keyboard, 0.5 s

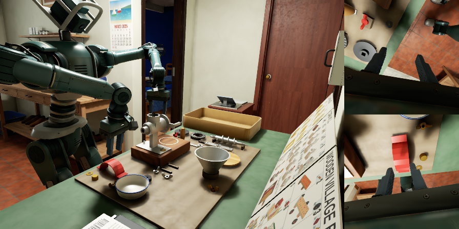R -194 340 745, -15 98 12, -49 4 -87, 34. L -65 317 1154, 0 100 0, -95 0 30, 62. Base. Camera 450, 1 27 96, 100 -3 0

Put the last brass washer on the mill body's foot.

R> a82 f39 s2 k2 q8 l2
